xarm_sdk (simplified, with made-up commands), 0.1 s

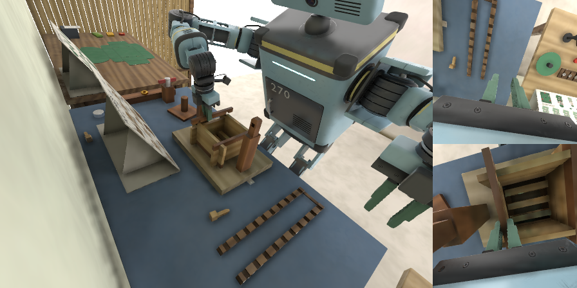R 374 -160 145, -21 -1 -98, 0 100 0, 11. L 417 403 297, -1 1 -100, -2 100 1, 26. Base. Camera 776 359 567, -51 -57 -65, -80 59 11
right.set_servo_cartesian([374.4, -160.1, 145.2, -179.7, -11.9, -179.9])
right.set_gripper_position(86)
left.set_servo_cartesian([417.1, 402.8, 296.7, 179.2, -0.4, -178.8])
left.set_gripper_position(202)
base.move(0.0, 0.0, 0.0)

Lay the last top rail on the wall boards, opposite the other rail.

right.set_servo_cartesian([374.4, -161.1, 139.2, -179.7, -11.7, -179.8])
right.set_gripper_position(0)
left.set_servo_cartesian([417.0, 402.8, 296.8, 179.2, -0.4, -178.8])
base.move(0.2, -0.1, 0.0)
